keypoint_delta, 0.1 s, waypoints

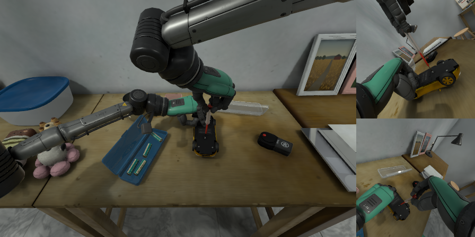R 71 241 310, 7 98 16, 94 -12 32, 2, tips 15 39 124, 24 57 126, 6 54 125, -10 43 56, -22 41 52. L 75 367 380, 59 80 6, -80 60 -5, 0, tips 21 -44 80, 17 -50 125, 6 -44 74, -10 -40 66, -22 -39 60. Base. Head 5 25. Camera 417, -2 67 75, 100 2 0

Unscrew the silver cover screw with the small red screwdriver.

R498500539506502466497505463t503509497i498491497m500499499r500500500l500500500 L501501501498502499498502499t501500501i499497500m500500500r500500500l500500501 B500500500 E499500
